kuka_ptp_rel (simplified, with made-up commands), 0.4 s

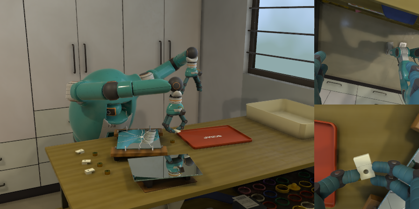R joints 129 26 -77 53 -82 96 -27, 604 34 81, 0 0 -100, -13 -99 0, 15, tips 0 -18 128, 12 15 131, -12 13 131. L joints 127 137 -70 127 -61 109 -67, 270 450 171, -1 0 -100, 0 -100 0, 126, tips 0 75 145, 12 -74 147, -12 -74 147. Torso joints 342. Base. Camera 1816 -1011 640, -76 59 -26, 61 79 0

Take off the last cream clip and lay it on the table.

R: PTP_REL {A1 -4.88, A2 -1.26, A3 -1.69, A4 0.34, A5 -2.87, A6 -4.98, A7 -7.42}
R: GRIP(0.1)
R: SET_middle({middle_x 0.0, middle_y 1.3, middle_z -0.1})
L: PTP_REL {A1 0.01, A2 0.06, A3 -0.03, A4 -0.01, A5 -0.02, A6 -0.01, A7 -0.08}
